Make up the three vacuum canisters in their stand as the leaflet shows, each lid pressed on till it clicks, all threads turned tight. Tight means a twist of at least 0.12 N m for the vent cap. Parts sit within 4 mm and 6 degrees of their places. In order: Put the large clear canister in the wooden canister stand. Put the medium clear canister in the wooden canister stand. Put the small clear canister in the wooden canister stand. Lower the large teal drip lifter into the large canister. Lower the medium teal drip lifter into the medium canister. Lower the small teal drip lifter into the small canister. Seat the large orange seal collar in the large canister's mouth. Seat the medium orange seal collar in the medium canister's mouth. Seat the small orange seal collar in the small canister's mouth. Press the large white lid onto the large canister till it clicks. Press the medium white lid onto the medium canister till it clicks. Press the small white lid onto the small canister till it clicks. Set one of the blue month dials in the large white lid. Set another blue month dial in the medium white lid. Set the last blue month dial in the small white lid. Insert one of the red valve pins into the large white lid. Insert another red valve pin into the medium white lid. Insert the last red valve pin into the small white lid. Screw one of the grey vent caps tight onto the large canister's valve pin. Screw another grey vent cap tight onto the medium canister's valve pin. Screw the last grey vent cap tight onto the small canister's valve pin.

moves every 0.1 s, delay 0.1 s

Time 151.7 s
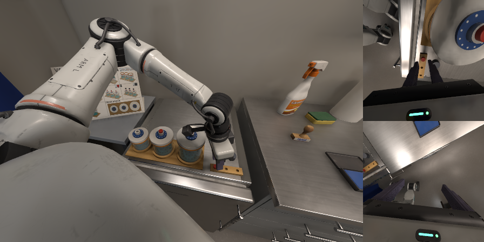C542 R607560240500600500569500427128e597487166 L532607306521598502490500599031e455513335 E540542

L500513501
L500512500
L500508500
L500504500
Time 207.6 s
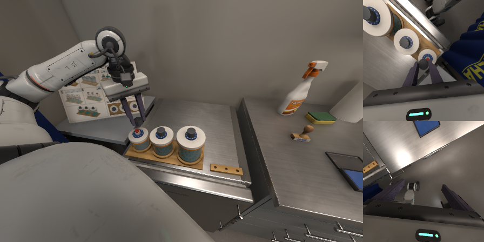C542 R607560240500600500569500427128e597487166 L452583335501600501428501430032e387544309 E540542

L494516498499486501500
hold
hold
L499501501
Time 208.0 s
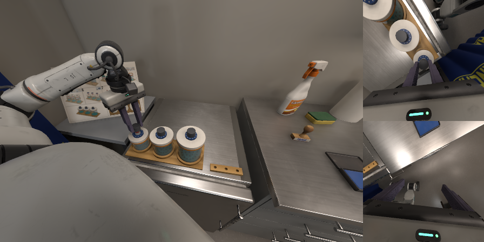C542 R607560240500600500569500427128e597487166 L450587335500600500437500422032e385544307 E540542

L499503501
L499506500
L500508500
L500509500
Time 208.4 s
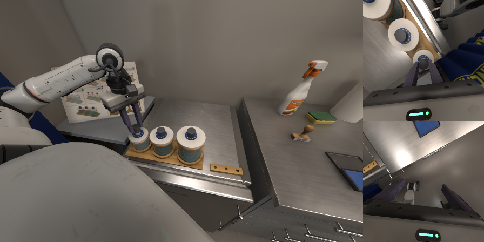C542 R607560240500600500569500427128e597487166 L450589335500600500437500422032e385545306 E540542

L500508500
hold
L500505500
hold
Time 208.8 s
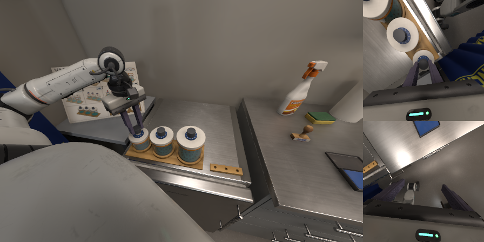C542 R607560240500600500569500427128e597487166 L450590335500600500437500422032e384545306 E540542

hold
L500500500
L500496500
L501496499
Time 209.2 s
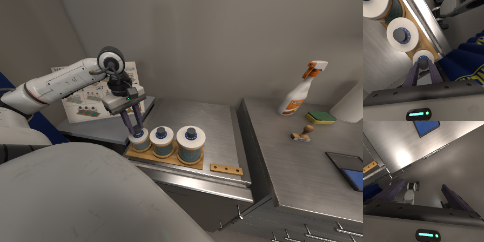C542 R607560240500600500569500427128e597487166 L450590335500600500437500422032e385545306 E540542

hold
L500501500
L500504501
L500505500
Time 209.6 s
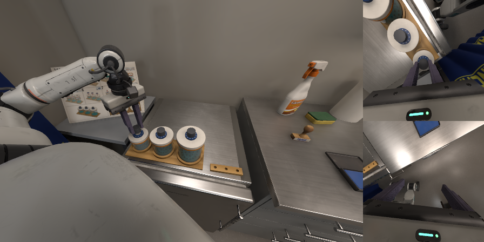C542 R607560240500600500569500427128e597487166 L450590335500600500437500422032e385545306 E540542

L500505500
hold
hold
L500502500500500500500
hold
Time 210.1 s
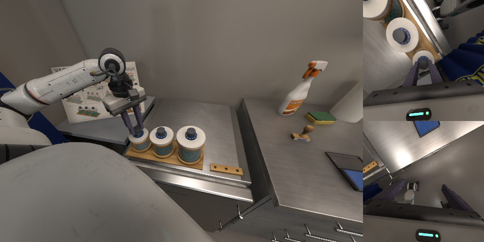C542 R607560240500600500569500427128e597487166 L450591335500600500437500422032e384545306 E540542

L500501500500504500500
L500502500500521500500
L500502500500540500500
L500502500499549500500e500503500
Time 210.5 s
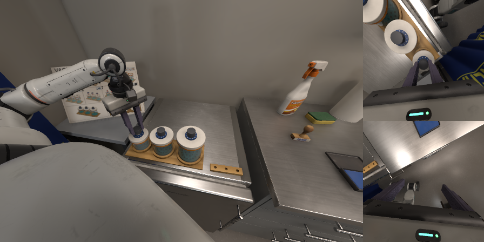C542 R607560240500600500569500427128e597487166 L450591335500600500427500432032e384545306 E540542

L500502500499550500500
L499502500500550500500
L499502500500551500500
L499502500499551500500
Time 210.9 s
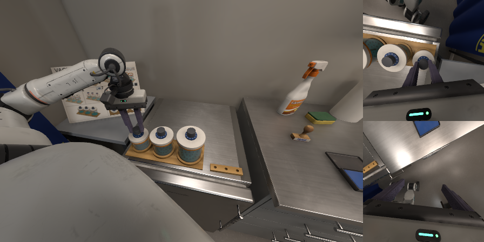C542 R607560240500600500569500427128e597487166 L450591335500600501400500509032e384545305 E540542

L499502500500551500500
L499502500500551500500
L499502500500550501500
L499502500500550501500e501501501
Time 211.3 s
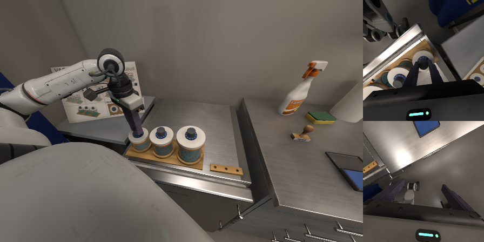C542 R607560240500600500569500427128e597487166 L450591335501600500429500570032e384544305 E540542

L499502500500551501500
L499502501500551501500
L499502501500550501500
L499502500500550500500e501502500
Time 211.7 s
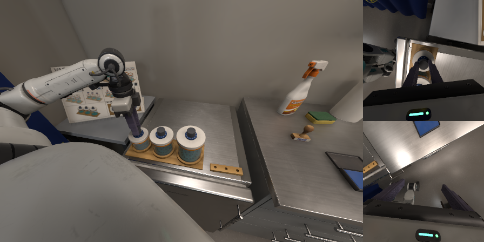C542 R607559240500600500569500427128e597487166 L450591335500600500497500600032e384544305 E540542

L499502500500551500500
L499502501500551501500
L499502501500551501500
L499502501500550500500e501503500
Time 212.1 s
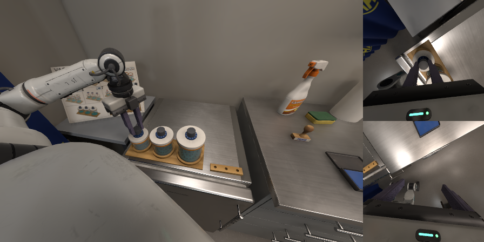C542 R607559240500600500569500427128e597487166 L450591335500600500567500574032e384544305 E540542

L499502501500550500500
L499502501501551500500
L500501500501551500500
L500501501500550500500e501501501
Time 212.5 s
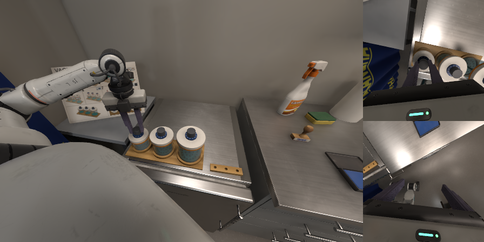C542 R607560240500600500569500427128e597487166 L450592335500600500600500496032e384544305 E540542

L500500501500550500500
L500500501500550500500
L500500500501547500511
L500500500501529500500
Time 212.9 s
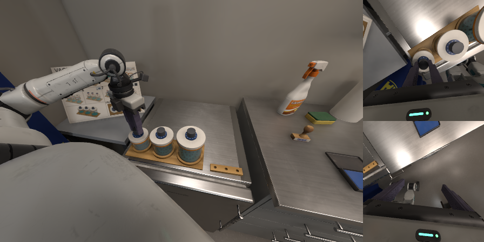C542 R607560240500600500569500427128e597487166 L450592335500600499576500435032e384544305 E540542

L500499500500510500500
hold
L500500500500496500500e500504500
L500500500500477500500e500504500
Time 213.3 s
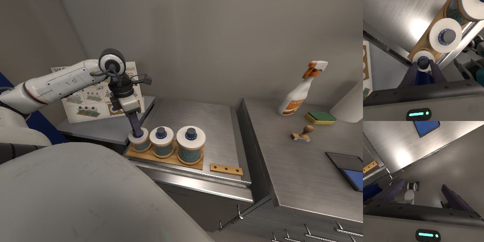C542 R607560240500600500569500427128e597487166 L450591335500600500557500418043e384544305 E540542

L500500500500457500500
L500501500500448500500
L500501500500447500500
L500500500500447500500e500502500
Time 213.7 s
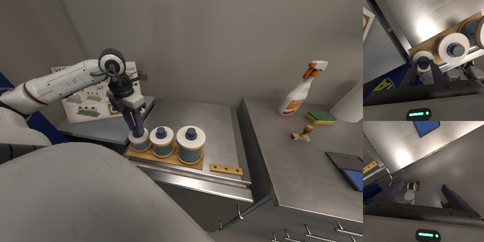C542 R607560240500600500569500427128e597487166 L450591335500600500591500459043e384544305 E540542

L500499500500447500500
L500500500500447500500
L500500500500447500500
L500500500500447500500e500502500
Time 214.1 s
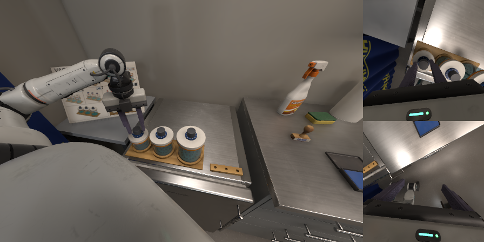C542 R607560240500600500569500427128e597487166 L450591335500600500592500538043e384544305 E540542

L500500500500448500500
L500500500500448499500
L500500500500447500500
L500500500500447500500e500502500
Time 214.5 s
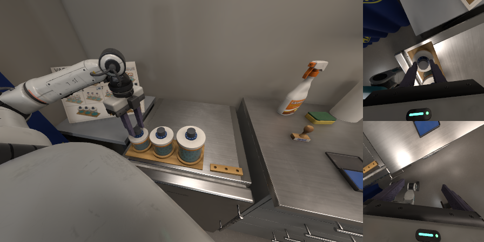C542 R607560240500600500569500427128e597487166 L450591335500600500536500593043e384544305 E540542

L501500500500447500500
L500500500500447500500
L500500500500447500500
L500500500501447500500e501502500
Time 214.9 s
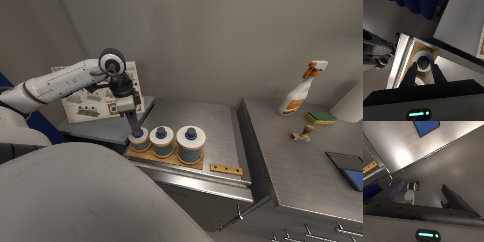C542 R607559240500600500569500427128e597487166 L450591335500600500457500590043e384544305 E540542

L500500500500447500500
L500500500500447500500
L500501500500447500500
L501500500500447500500e501502501
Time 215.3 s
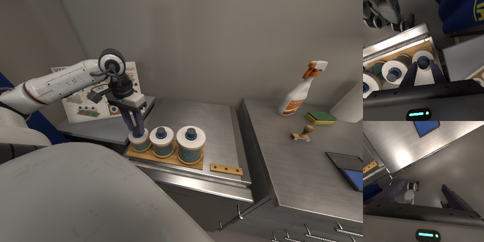C542 R607560240500600500569500427128e597487166 L450592335500600500405500530043e384544305 E540542

L500500500500447500500
L500500500500447500500
L500500499500448500500
L500500500500448500500e502501501
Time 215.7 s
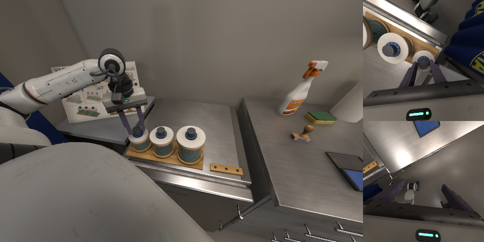C542 R607560240500600500569500427128e597487166 L450591335500600500413500451043e384544305 E540542

L500500500500447500500
L500500500500447500500
L500500500500451500500
L500500501500469500500
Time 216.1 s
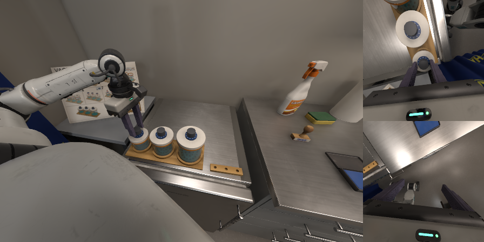C542 R607560240500600500569500427128e597487166 L450592335500600500475500403043e384544305 E540542

L500500500
hold
hold
L500500500500500500481
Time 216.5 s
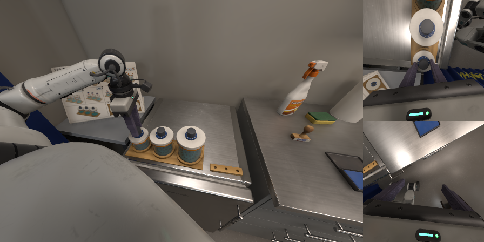C542 R607560240500600500569500427128e597487166 L450592335500600500502500400043e384544305 E540542

hold
hold
hold
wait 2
L500500500500504500500
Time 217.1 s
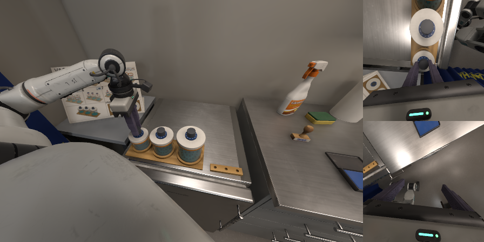C542 R607560240500600500569500427128e597487166 L450592335500600500502500400032e384544305 E540542

L500500500500523500500e500503500
L500501500500543500500
L500501500500551500500
L500501500500552500500e502501501
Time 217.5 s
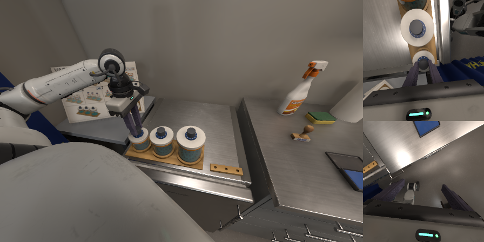C542 R607560240500600500569500427128e597487166 L450591335500600500459500409032e384544305 E540542

L500502500500553501500
L500502500500553500500
L500502500500553500500
L500503500500553500500e501502500
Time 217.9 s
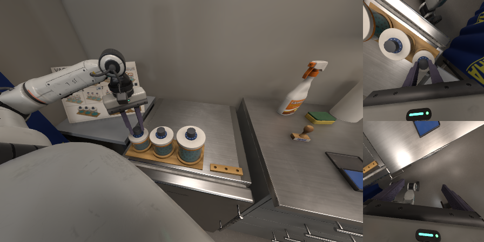C542 R607560240500600500569500427128e597487166 L450592335500600500410500457032e384544305 E540542

L500503500500553500500
L500503500500553500500
L500503500500553500500
L500503500500553500500e502502501
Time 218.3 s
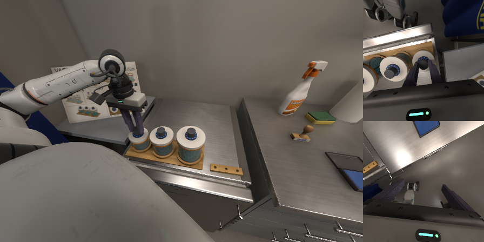C542 R607560240500600500569500427128e597487166 L450592335500600500407500537032e384544305 E540542

L500503500500553500500
L500503500500553500500
L500503500500553500500
L500503500500553500500e501502500
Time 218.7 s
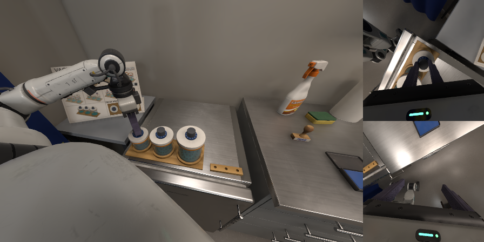C542 R607559240500600500569500427128e597487166 L450592335500600500463500593032e384544305 E540542

L500503500500553500500
L500503500500553500500
L500503500500553500500e499502499
L500503500500553500500
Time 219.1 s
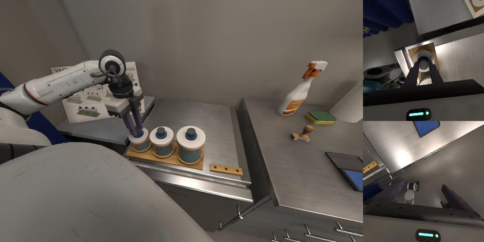C542 R607560240500600500569500427128e597487166 L450592335500600500542500591032e384544305 E540542

L500503500500553500500
L500502500500553500500e499502499
L500502500500553500500
L500502500500553500500
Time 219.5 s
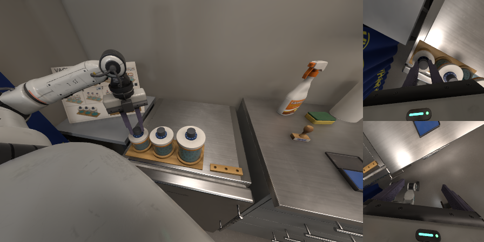C542 R607560240500600500569500427128e597487166 L450592335500600500595500532032e384545305 E540542

L500501500500553500500
L500501500500553500500e499503499
L500501500500553500500
L500500500500549500511
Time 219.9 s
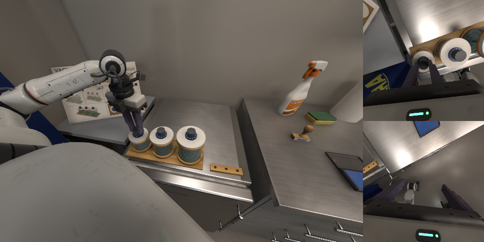C542 R607560240500600500569500427128e597487166 L450592335500600500588500453032e384544305 E540542

L500500500500531500500
hold
hold
L500500500500496500500
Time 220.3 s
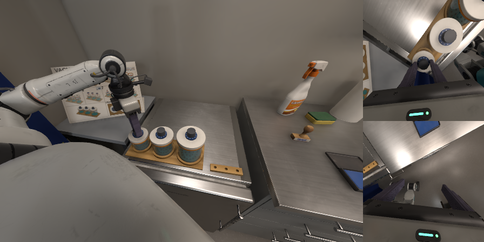C542 R607560240500600500569500427128e597487166 L450592335500600500557500418043e384544305 E540542

L500500500500478500500
L500500500500459500500e500503500
L500500500500451500500
L500500500500450500500
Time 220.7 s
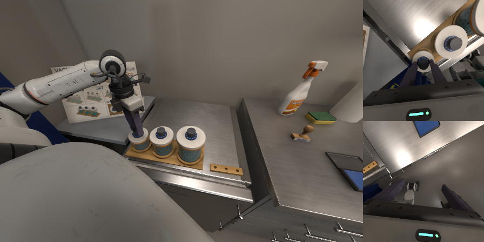C542 R607560240500600500569500427128e597487166 L450592335500600500580500440043e384545305 E540542

L500500500500450500500
L500500500500450500500e500502500
L500500500500450499500
L500500500500449499500
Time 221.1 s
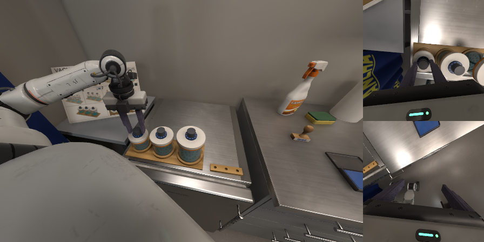C542 R607560240500600500569500427128e597487166 L450592335500600500599500513043e384544305 E540542

L500500500500449500500
L500500500500450500500e500501500
L500500500500450500500
L500500500500450500500
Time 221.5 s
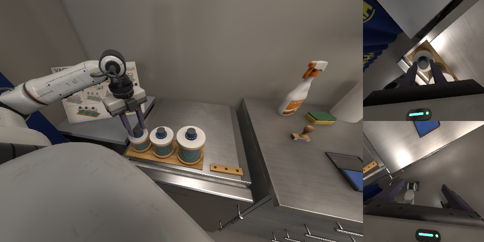C542 R607560240500600500569500427128e597487166 L450592335500600500562500579043e384544305 E540542

L500500500500450500500e500501500
L500500500500453500500
L500500500500471500500
L500500500500490500500
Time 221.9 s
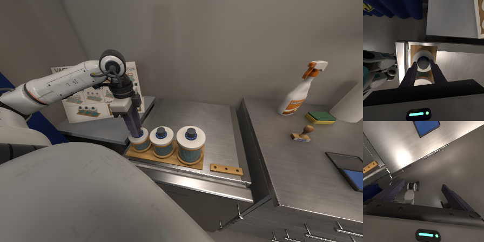C542 R607560240500600500569500427128e597487166 L450592335500600500491500600043e384544305 E540542

hold
L501500500500500500477
hold
L500501500
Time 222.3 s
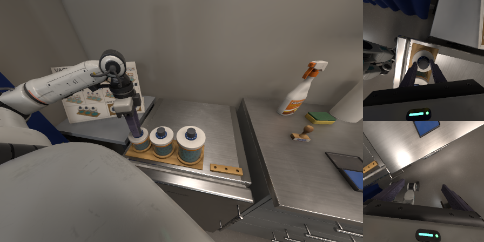C542 R607560240500600500569500427128e597487166 L450592335500600500482500598043e384544305 E540542

hold
hold
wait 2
L500502500
L500504500500504500500
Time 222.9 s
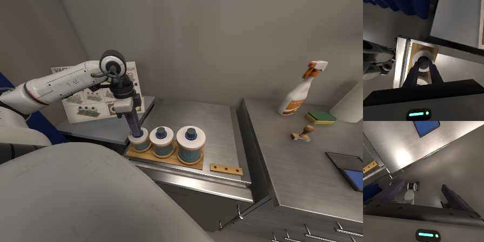C542 R607560240500600500569500427128e597487166 L450592335500600500482500598032e384544305 E540542

L500505500500521500500
L500505500500540500500e498504498
L499506500500549500500e498505497
L500506500499550500500e498504498
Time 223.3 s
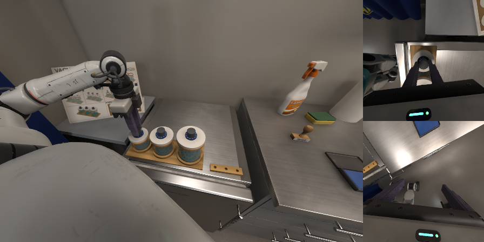C542 R607560240500600500569500427128e597487166 L450592335500600500523500597032e384544305 E540542

L500506501499550500500
L500506501500550500500
L500506501500550500500
L500506501500550500500
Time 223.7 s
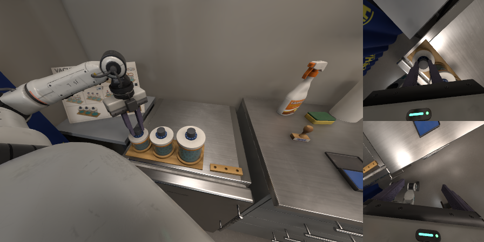C542 R607560240500600500569500427128e597487166 L450592335500600500578500563032e384544306 E540542

L500506501500550500500e500504499
L500506501500550500500e500505499
L500506501500550500500e500502499
L500506501500550500500e500501499
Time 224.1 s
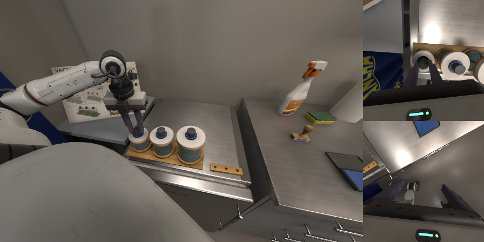C542 R607560240500600500569500427128e597487166 L450592335500600500600500492032e384545305 E540542

L500506501500551500500e500502499
L500506501500548500500
L500506500499530500500
L500506500
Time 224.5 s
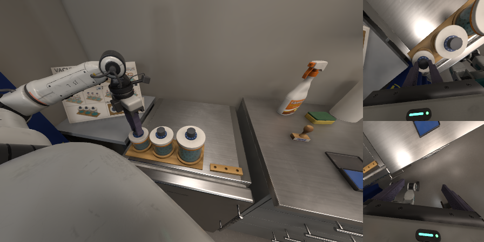C542 R607560240500600500569500427128e597487166 L450592335500600500568500427032e384545305 E540542

hold
hold
L500503500
L500501500500501500511
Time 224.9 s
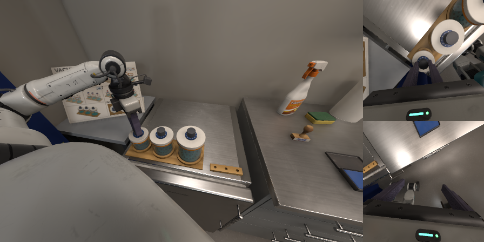C542 R607560240500600500569500427128e597487166 L450592335500600500561500421032e384545305 E540542

hold
hold
hold
L500499500
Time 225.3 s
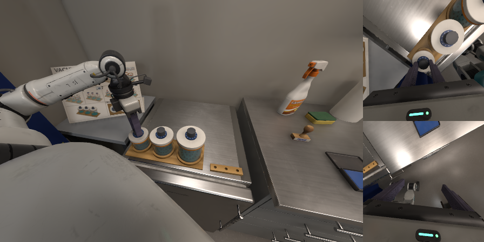C542 R607559240500600500569500427128e597487166 L450593335500600500561500421043e384545305 E540542

L500491500
L500483500500499500500
L497475496500494500500
L494471493500489500537
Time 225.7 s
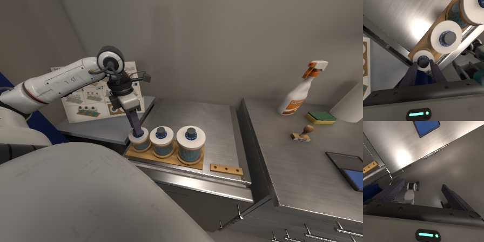C542 R607559240500600500569500427128e597487166 L450587334500600500563500422043e384544306 E540542

L493474492500489501500
L493480492500490501500
L494482492499491500500e496489497
L494482492499491500500e493482494
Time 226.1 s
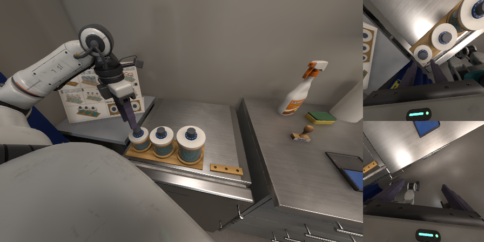C542 R607560240500600500569500427128e597487166 L447576331500600501574500433068e384542305 E540542

Re500500500 L493482492499491500500e494480492
Re500501501 L493482492500491500500e494482491
Re500501499 L493483492500491501500e495484491
L493486492500492500500e495487490
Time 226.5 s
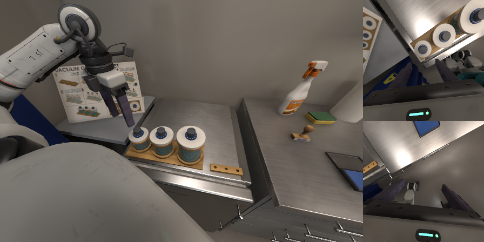C542 R607560240500600500569500427128e597487166 L444569328500600500582500443080e382535303 E540542

L495491494500494500500e496491492
L497496497
hold
hold
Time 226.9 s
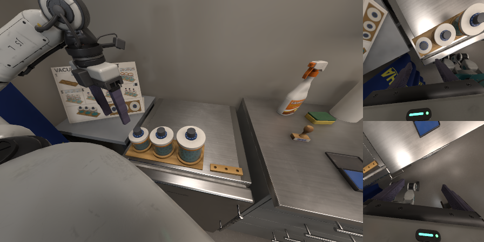C542 R607560240500600500569500427128e597487166 L442565325500600500587500450080e380531300 E540542

hold
hold
hold
hold
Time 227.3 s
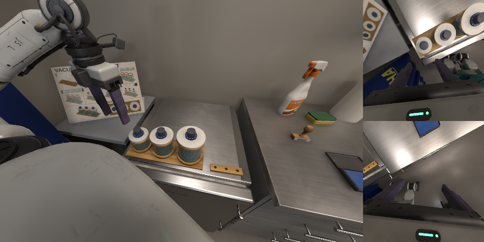C542 R607560240500600500569500427128e597487166 L442565325500600500587500450080e380531299 E540542

hold
hold
hold
hold
